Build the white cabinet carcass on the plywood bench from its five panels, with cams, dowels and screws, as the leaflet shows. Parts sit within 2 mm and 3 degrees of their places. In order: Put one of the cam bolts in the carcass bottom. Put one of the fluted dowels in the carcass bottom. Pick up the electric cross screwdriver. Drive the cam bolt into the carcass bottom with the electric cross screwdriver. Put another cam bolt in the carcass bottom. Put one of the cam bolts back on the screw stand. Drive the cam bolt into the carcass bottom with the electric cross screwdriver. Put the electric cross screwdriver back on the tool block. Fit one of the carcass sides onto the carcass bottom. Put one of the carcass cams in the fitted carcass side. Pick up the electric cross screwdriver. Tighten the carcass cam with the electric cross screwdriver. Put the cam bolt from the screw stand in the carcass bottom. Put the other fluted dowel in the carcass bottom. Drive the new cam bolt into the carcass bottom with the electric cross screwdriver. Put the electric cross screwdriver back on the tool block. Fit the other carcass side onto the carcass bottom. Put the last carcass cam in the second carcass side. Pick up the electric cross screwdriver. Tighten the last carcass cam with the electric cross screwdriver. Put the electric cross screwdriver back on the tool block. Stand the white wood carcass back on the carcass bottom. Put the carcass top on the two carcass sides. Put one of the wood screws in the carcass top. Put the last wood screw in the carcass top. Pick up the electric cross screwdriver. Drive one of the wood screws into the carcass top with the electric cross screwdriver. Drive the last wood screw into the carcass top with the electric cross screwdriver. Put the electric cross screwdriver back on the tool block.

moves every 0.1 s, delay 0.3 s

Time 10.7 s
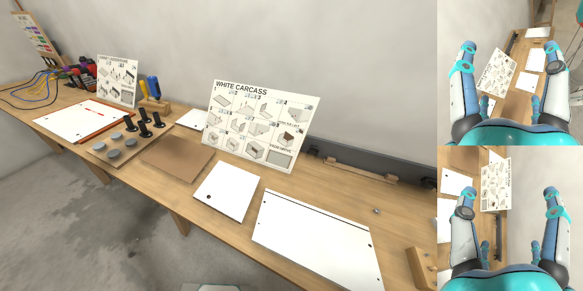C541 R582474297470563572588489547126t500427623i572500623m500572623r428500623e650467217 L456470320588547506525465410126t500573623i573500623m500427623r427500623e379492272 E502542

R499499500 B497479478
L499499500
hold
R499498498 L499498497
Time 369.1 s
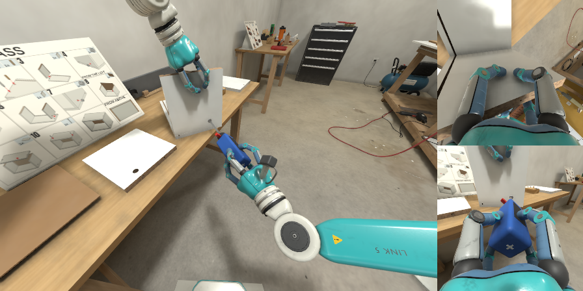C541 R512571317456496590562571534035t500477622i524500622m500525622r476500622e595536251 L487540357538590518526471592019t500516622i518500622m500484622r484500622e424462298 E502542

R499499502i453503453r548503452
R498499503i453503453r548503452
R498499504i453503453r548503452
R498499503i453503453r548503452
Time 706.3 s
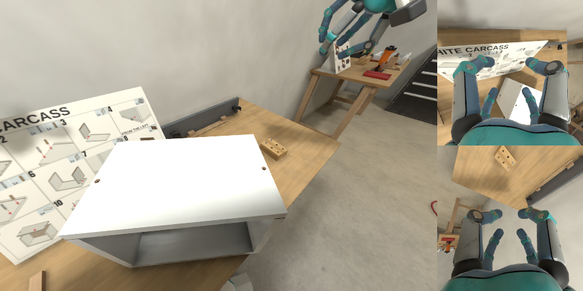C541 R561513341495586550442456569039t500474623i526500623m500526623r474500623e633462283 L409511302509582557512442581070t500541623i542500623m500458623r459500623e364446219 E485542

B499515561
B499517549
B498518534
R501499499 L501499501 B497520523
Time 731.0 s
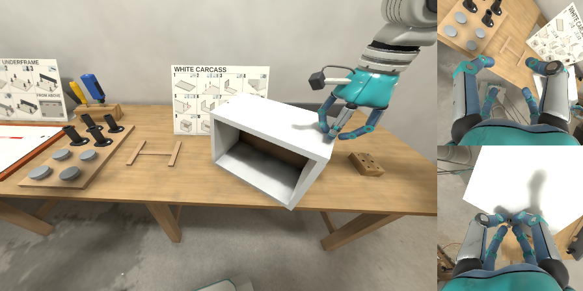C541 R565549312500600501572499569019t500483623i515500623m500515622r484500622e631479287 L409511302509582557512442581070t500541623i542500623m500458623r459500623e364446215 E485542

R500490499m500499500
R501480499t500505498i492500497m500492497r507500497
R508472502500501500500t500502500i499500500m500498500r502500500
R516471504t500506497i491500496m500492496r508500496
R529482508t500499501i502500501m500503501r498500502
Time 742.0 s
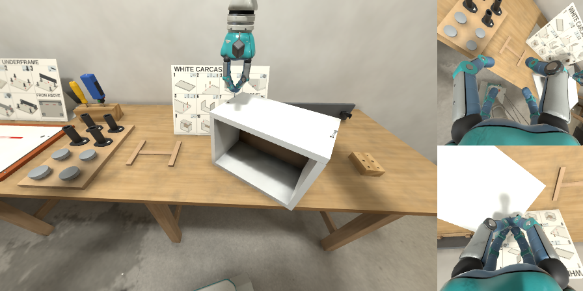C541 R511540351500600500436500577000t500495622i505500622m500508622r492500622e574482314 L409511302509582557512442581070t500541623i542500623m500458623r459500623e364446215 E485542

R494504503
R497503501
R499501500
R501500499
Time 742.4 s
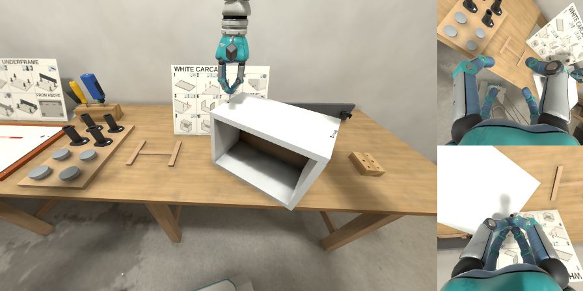C541 R508542353499600499436500577000t500495622i506500622m500508622r492500622e570483314 L409511302509582557512442581070t500541623i542500623m500458623r459500623e364446215 E485542

hold
hold
hold
R500499500
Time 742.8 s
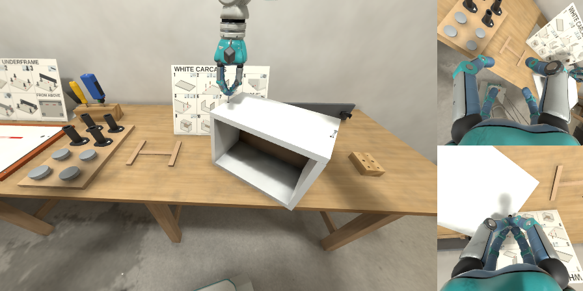C541 R508543354499600499436500577000t500495622i505500622m500508622r492500622e568483314 L409511302509582557512442581070t500541623i542500623m500458623r459500623e364446215 E485542

R500500500
R500501500
R500501500
R500501499m499492496
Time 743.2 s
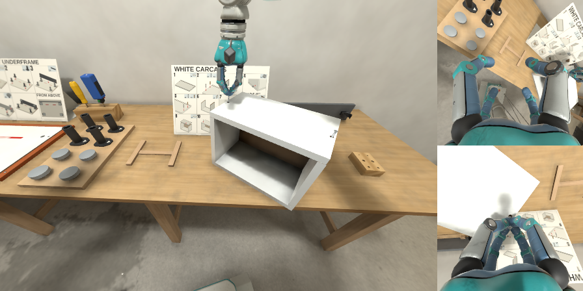C541 R508543354499600499436500577000t500495622i505500622m500508622r492500622e568483314 L409511302509582557512442581070t500541623i542500623m500458623r459500623e364446215 E485542

R500502499
R500503499m499492496
R500502499
hold
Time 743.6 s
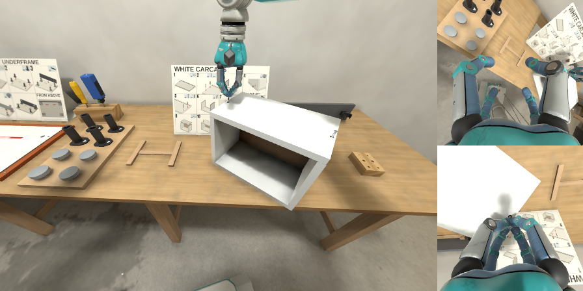C541 R508544354499600499436500577000t500495622i505500622m500508622r492500622e568484313 L409511302509582557512442581070t500541623i542500623m500458623r459500623e364446215 E485542

hold
R500499499
hold
hold
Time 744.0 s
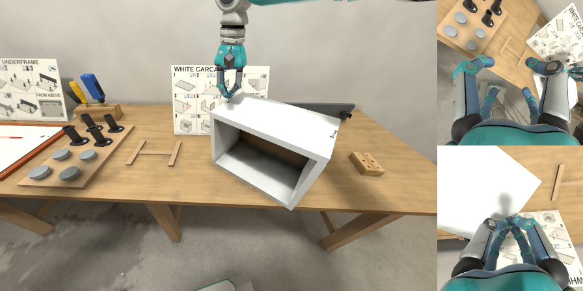C541 R507545354499600499436500577000t500495622i506500622m500508622r492500622e568485313 L409511302509582557512442581070t500541623i542500623m500458623r459500623e364446215 E485542

R500501499
R500504499
R501505499
R501505499
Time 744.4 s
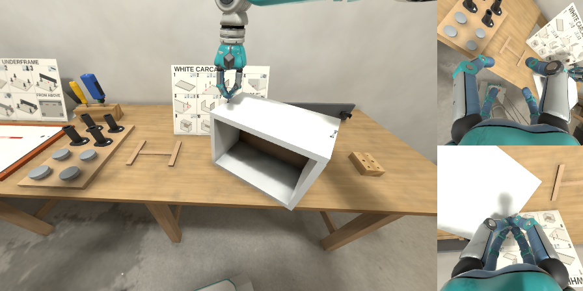C541 R507546354499600499436500577000t500495622i505500622m500508622r492500622e567485313 L409511302509582557512442581070t500541623i542500623m500458623r459500623e364446215 E485542

Rt500505498i494500497m499493497r505500498
R500500499
Rt500506497m499493496
Rm499493496r506500497
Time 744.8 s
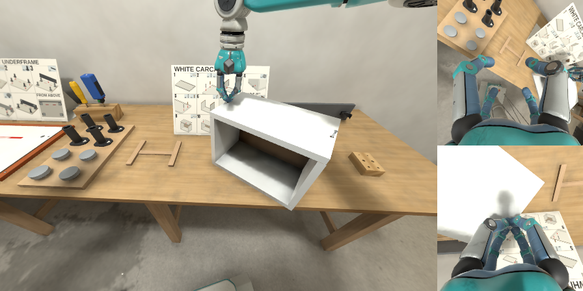C541 R507548354499600499436500577000t500495622i505500622m500508622r492500622e567486313 L409511302509582557512442581070t500541623i542500623m500458623r459500623e364446215 E485542

Rm499493496
Ri493500496m499493496
R500500499m499492496
Rm499492496
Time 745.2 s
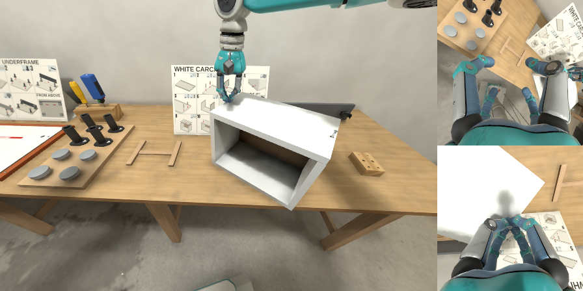C541 R507548354499600499436500577000t500495623i506500622m500508622r492500622e567486313 L409511302509582557512442581070t500541623i542500623m500458623r459500623e364446215 E485542

Rm499492495r507500496
Ri493500496m499492495
Rt500507496m499492495
R501499499500504500500m499492496
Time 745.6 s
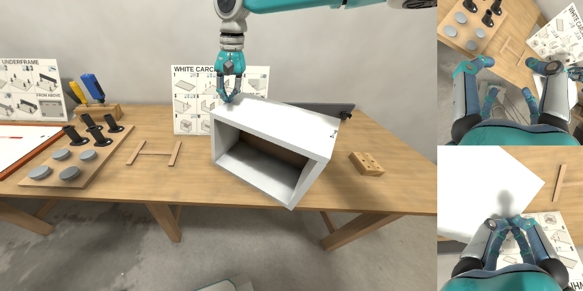C541 R507549354499600499436500577000t500495623i505500622m500507622r492500622e567486313 L409511302509582557512442581070t500541623i542500623m500458623r459500623e364446215 E485542

R500500499500522500500m499492496e500499500
R500500500500542500500i492500495m499492496r508500496
R499500500499552500500m499491495
R499500500499553500500t500507496m499491495
R500498501499553499500m499491495
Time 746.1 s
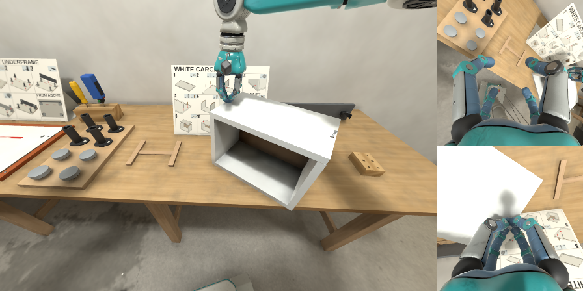C541 R507549354499600499448500585000t500495623i505500621m500508622r492500622e567486313 L409511302509582557512442581070t500541623i542500623m500458623r459500623e364446215 E485542

R501498500499554499500m499492496e498501500
R500499500500553500500m499492496
R501498501500553500500m499492496
R501498501499554500500m499492496
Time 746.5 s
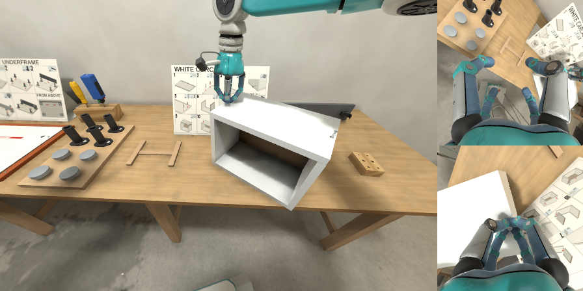C541 R507549354499600499523501597000t500496622i505500621m500507622r492500622e566488312 L409511302509582557512442581070t500541623i542500623m500458623r459500623e364446215 E485542

R501498500499551500500m499492496
R501498499500531500500m498493496r508500495e500499501
Rm498493496
Rm498493496r509500495
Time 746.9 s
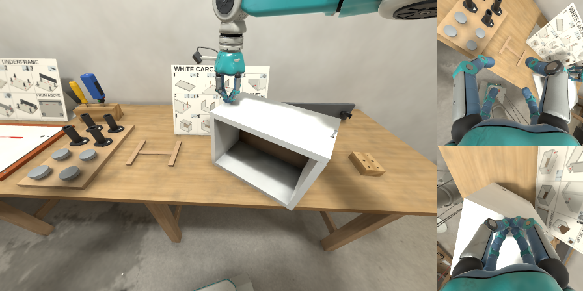C541 R507549355499600499586501550000t500496622i504500621m500506622r492500622e565489312 L409511302509582557512442581070t500541623i542500623m500458623r459500623e364446215 E485542

Rm498493496
Rm498493496
R500497499m498493496
R500496499m498493496
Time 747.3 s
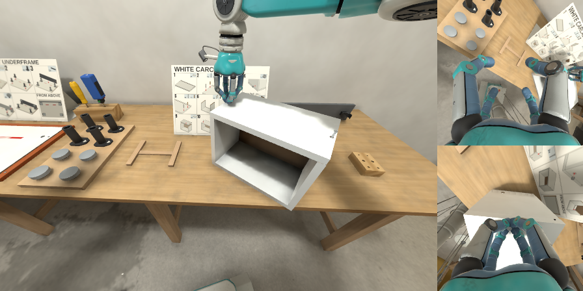C541 R507549355499600499597501525000t500496622i504500621m500506622r492500622e566489312 L409511302509582557512442581070t500541623i542500623m500458623r459500623e364446215 E485542

Rm498493496
Rm498493496r509499495
Rm498493496r509499495
R501496499m498493496r509499495
Ri493500496m498494496r508499495
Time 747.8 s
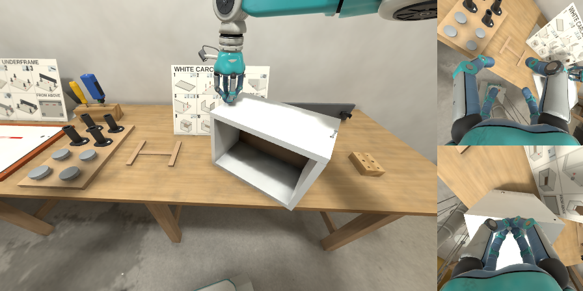C541 R507549355499600499597501525000t500496622i504500621m500506622r492500622e566489312 L409511302509582557512442581070t500541623i542500623m500458623r459500623e364446215 E485542

Rt500503498i497500498m499497498r504500498
Rt500499500i501500500m500501500r499500500
Rt500498500i502500500m500502500r498500500
R500497499t500497500i503500500m500503500r497500500
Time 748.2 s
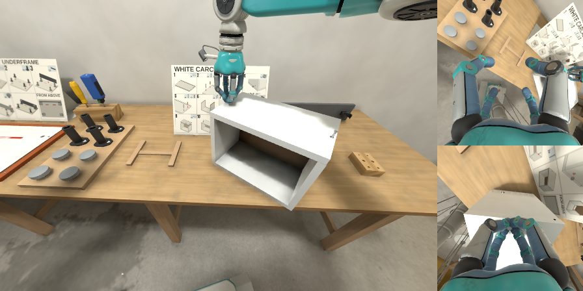C541 R507549355499600499597501526000t500496622i504500621m500507622r491500622e566489312 L409511302509582557512442581070t500541623i542500623m500458623r459500623e364446215 E485542

Rt500497500i504500500m500504500r497500500
Rt500490500i510500501m500509500r491500500
Rt500490500i510500501
Ri509500502m500507501r495500501
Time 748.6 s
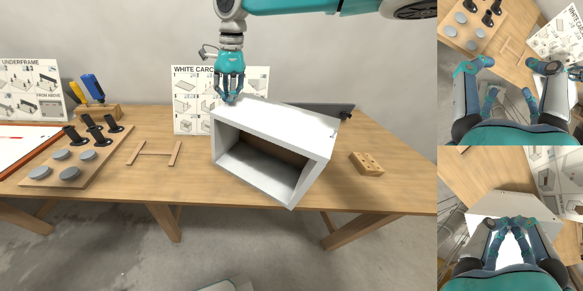C541 R507549355499600499597501525003t500492623i507500621m500509622r489500623e566489312 L409511302509582557512442581070t500541623i542500623m500458623r459500623e364446215 E485542

Rt500496500
hold
hold
R500491499t500494500i507500500m500506500r494500499
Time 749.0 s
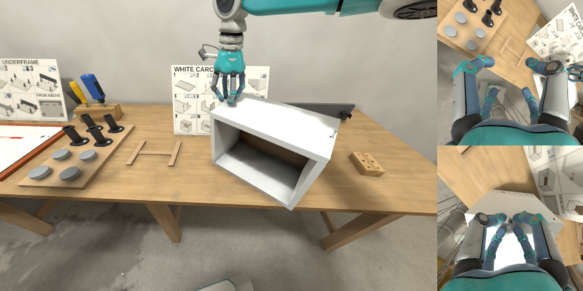C541 R507549355499600499597501526021t500483623i517500622m500517622r481500623e566489312 L409511302509582557512442581070t500541623i542500623m500458623r459500623e364446215 E485542

R501482499t500486500i515500500m500515500r486500499
R502473500502498500500t500478500i522500500m500522500r478500500
R503470500503496500500t500478500i523500500m500523500r477500500
R506474500506492501500i516500500r484500500
R509481500509488501500t500493500
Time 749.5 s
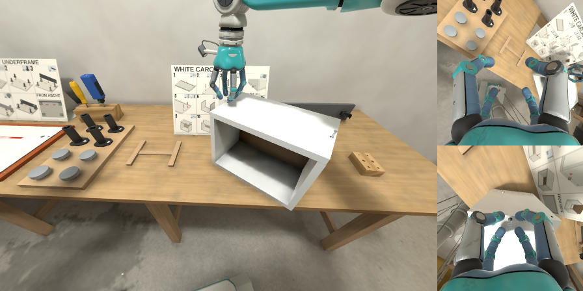C541 R507545355499600499597501526034t500476623i523500623m500523623r477500623e566487312 L409511302509582557512442581070t500541623i542500623m500458623r459500623e364446215 E485542

R511485501510486501500
R510487501511485501500
R510488501511484501500
R510488501511484501500
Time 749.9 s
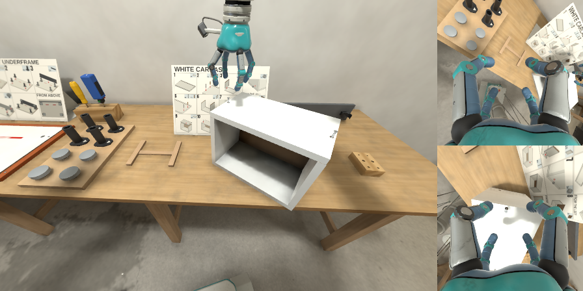C541 R509535356498600508593499537076t500455623i544500623m500544623r456500623e573483314 L409511302509582557512442581070t500541623i542500623m500458623r459500623e364446215 E485542

R511487501510485501500
R511487501510485501500
R511487501511485501500
R511488501511485501500e525492494
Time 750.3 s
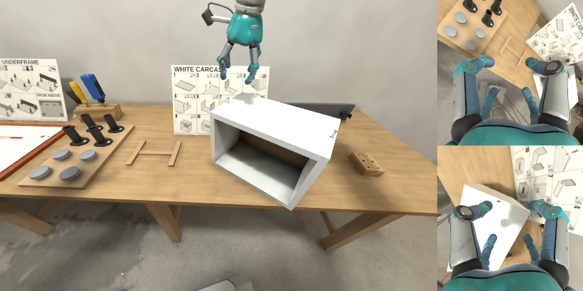C541 R514530357492597523582493557078t500454623i545500623m500546623r455500623e583481313 L409511302509582557512442581070t500541623i542500623m500458623r459500623e364446215 E485542

R510488501511485501500
R510488501510486501500
R508491500507489501500
R505493500505493501500
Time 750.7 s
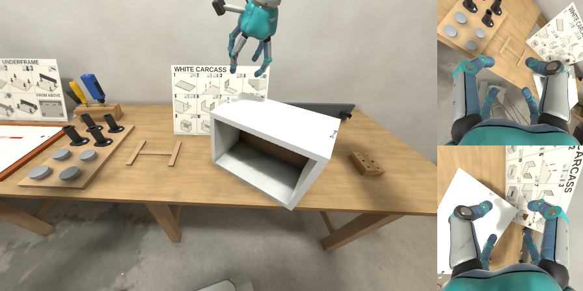C541 R518525358484592536567484572078t500454623i545500623m500546623r455500623e594479311 L409511302509582557512442581070t500541623i542500623m500458623r459500623e364446215 E485542

R503496500503497500500
R501498499501499500500
R500499499
hold
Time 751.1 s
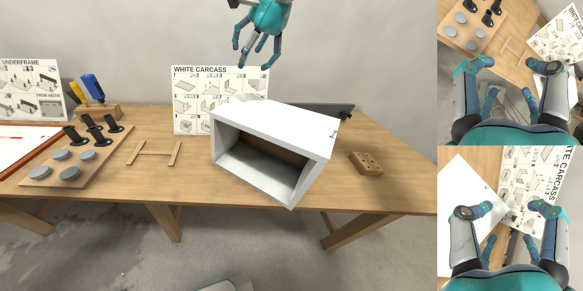C541 R521521359475587543555476580078t500454623i545500623m500546623r455500623e601477309 L409511302509582557512442581070t500541623i542500623m500458623r459500623e364446215 E485542

hold
B500500504
B500500512
B499500523
R499498498 B499501533
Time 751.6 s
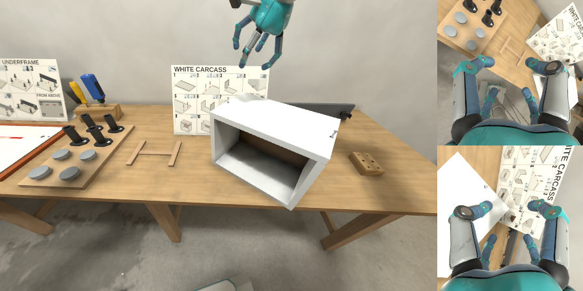C541 R521521359475587543554475581078t500454623i545500623m500546623r455500623e602477308 L409511302509582557512442581070t500541623i542500623m500458623r459500623e364446215 E485542

L499498497 B498502540
B498503547
B498504555
R499499501 B498506562
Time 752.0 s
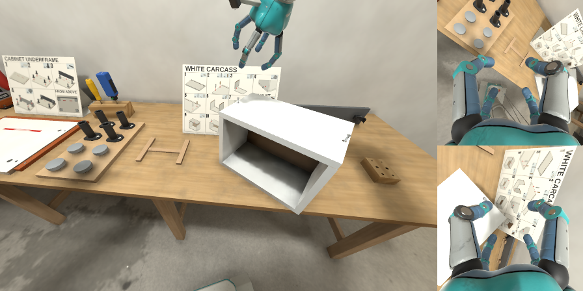C541 R521521359475587543554475581078t500454623i545500623m500546623r455500623e603477307 L409511302509582557512442581070t500541623i542500623m500458623r459500623e364446218 E485542

R499499500 L500499499 B498507567
B498509572
R500499499 L500499499 B498512577
B498514582
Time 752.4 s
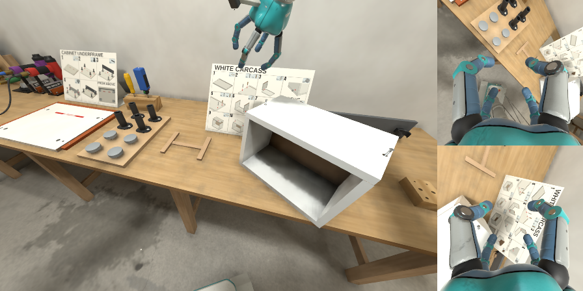C541 R521521359475587543554475581078t500454623i545500623m500546623r455500623e604477306 L409511302509582557512442581070t500541623i542500623m500458623r459500623e364446218 E485542

L499499499 B499516584
R499499500 B499519583
B499521581
B499524578
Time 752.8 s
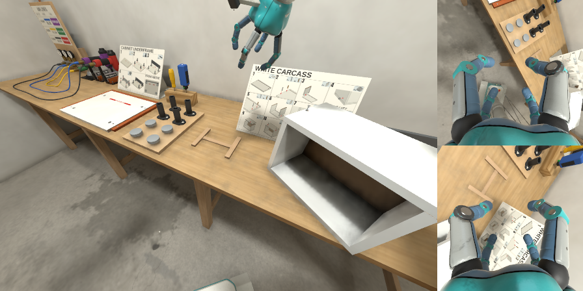C541 R521521359475587543554475581078t500454623i545500623m500546623r455500623e604477306 L409511302509582557512442581070t500541623i542500623m500458623r459500623e364446219 E485542

R500498499 B499527573
B498529565
B498532561
B498534562
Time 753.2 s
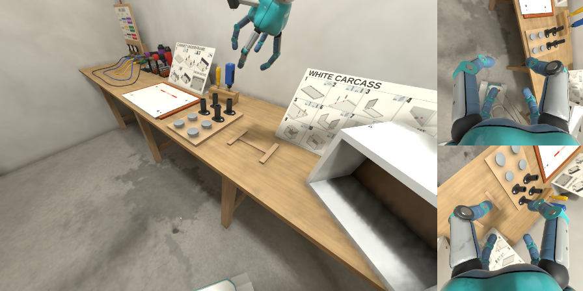C541 R521521359475587543554475581078t500454623i545500623m500546623r455500623e604477306 L409511302509582557512442581070t500541623i542500623m500458623r459500623e364446219 E485542

B498536552
R500499500 B498539539
L502498501 B497540540
B497542531
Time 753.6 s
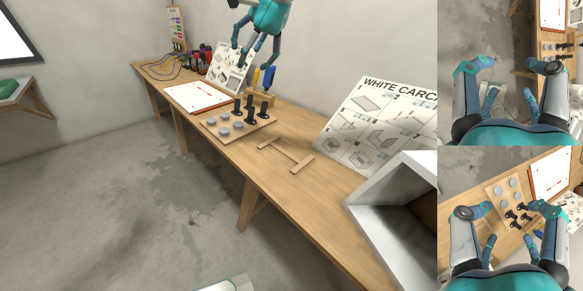C541 R520521359475587543554475581078t500454623i545500623m500546623r455500623e603477307 L409511302509582557512442581070t500541623i542500623m500458623r459500623e364446217 E485542

R501499500 L500499500 B497544520
B496544516
B496545507
hold
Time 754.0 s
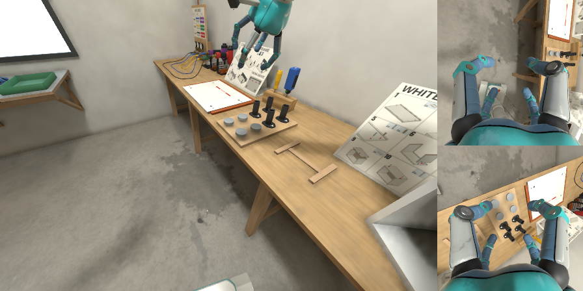C541 R521521359475587543554475581078t500454623i545500623m500546623r455500623e602477308 L409511302509582557512442581070t500541623i542500623m500458623r459500623e364446216 E485542

hold
hold
B501500500
B506500499
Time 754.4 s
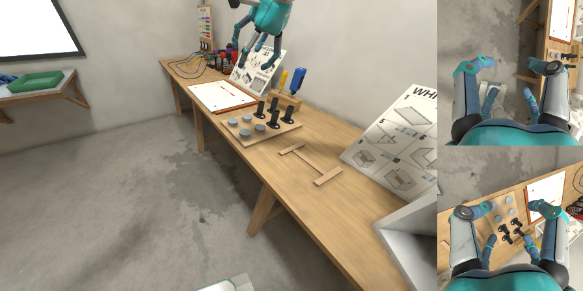C541 R521521359475587543554475581078t500454623i545500623m500546623r455500623e601477308 L409511302509582557512442581070t500541623i542500623m500458623r459500623e364446215 E485542

B513500504
B521500503
B531500485
B540500481
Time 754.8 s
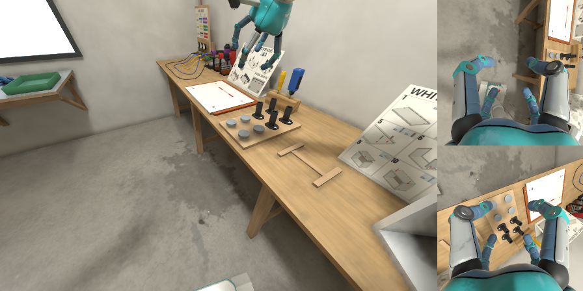C541 R521521359475587543554475581078t500454623i545500623m500546623r455500623e603477306 L409511302509582557512442581070t500541623i542500623m500458623r459500623e363446216 E485542

B549499479
B556498478
B562497480
B565496483
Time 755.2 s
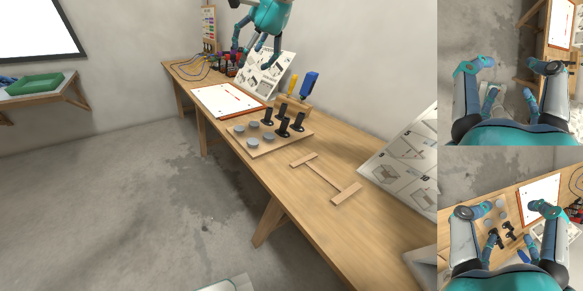C541 R521521359475587543554475581078t500454623i545500623m500546623r455500623e602477307 L409511302509582557512442581070t500541623i542500623m500458623r459500623e364446212 E485542

B567496486
B569495490
B568495493
B564495498
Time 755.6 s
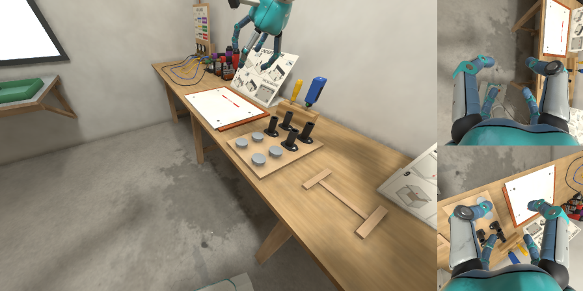C541 R521521359475587543554475581078t500454623i545500623m500546623r455500623e602477306 L409511302509582557512442581070t500541623i542500623m500458623r459500623e365446210 E485542

B560495502
B556495505
B548495507
B540495510
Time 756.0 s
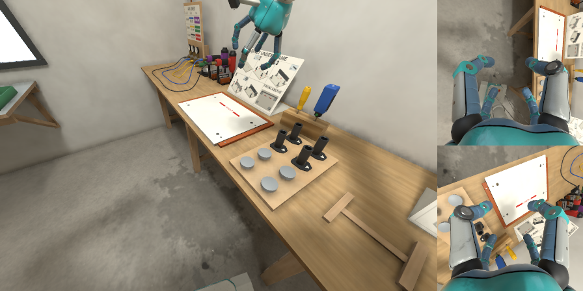C541 R521521359475587543554475581078t500454623i545500623m500546623r455500623e602477305 L409511302509582557512442581070t500541623i542500623m500458623r459500623e365446210 E485542

B531495514
B523495517
B513495518
hold
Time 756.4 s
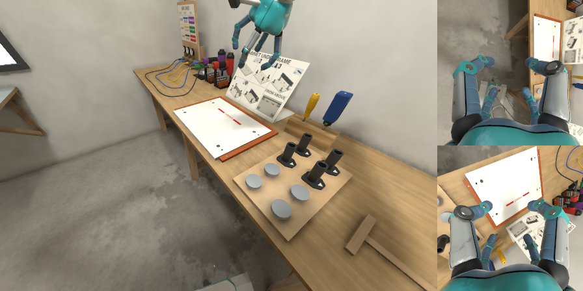C542 R521521359475587543554475581078t500454623i545500623m500546623r455500623e602477306 L409511302509582557512443581070t500541623i542500623m500458623r459500623e365446212 E485542

hold
hold
hold
hold
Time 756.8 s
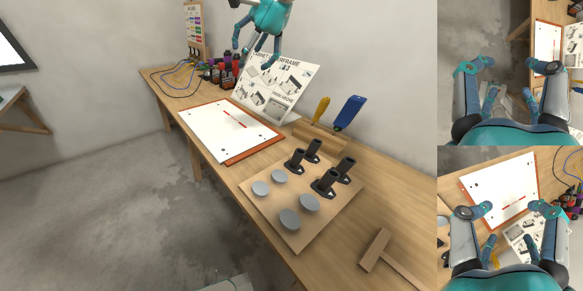C541 R521521359475587543554475581078t500454623i545500623m500546623r455500623e602477308 L409511302509582557512442581070t500541623i542500623m500458623r459500623e364446214 E485542

hold
hold
hold
hold
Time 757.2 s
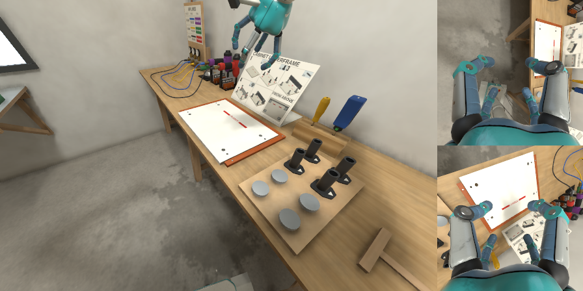C541 R521521359475587543554475581078t500454623i545500623m500546623r455500623e602477308 L409511302509582557512442581070t500541623i542500623m500458623r459500623e364446214 E485542

hold
R509500500499501500500 B500500500
R520501500497502499500
R534503499495503499500
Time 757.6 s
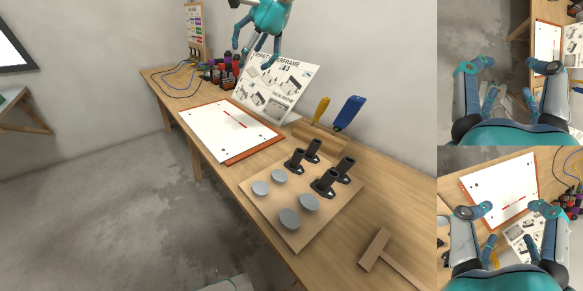C541 R521521359475587543554475581078t500454623i545500623m500546623r455500623e601477309 L409511302509582557512442581070t500541623i542500623m500458623r459500623e364446215 E485542

R544505501493504499500
R550506502492505498500
R551506502491505498500
R552506501491505498500
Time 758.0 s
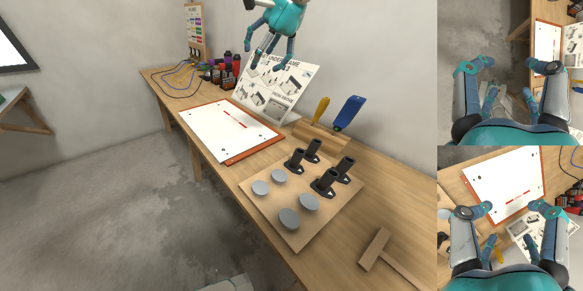C541 R532523359478589539556479580078t500454623i545500623m500546623r455500623e607477306 L409511302509582557512442581070t500541623i542500623m500458623r459500623e364446215 E485542

R553506501492506497500e521491485
R552506501492506497500
R551506501492505497500
R551507501492505497500
